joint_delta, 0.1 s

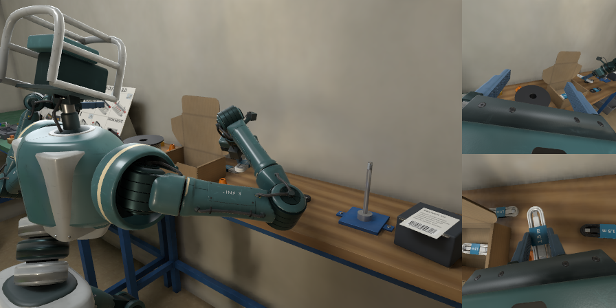R joints 69 45 -48 121 -118 95 49, 492 -159 92, 57 20 -80, 25 -97 -6, 33. L joints -16 53 80 134 -70 69 -9, 313 371 271, 89 -46 -7, -46 -88 -10, 110. Torso joints 250. Base. Camera -324 -794 463, 72 62 -32, 64 -77 -3

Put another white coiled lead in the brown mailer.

R494519520532552479437467 B500500500
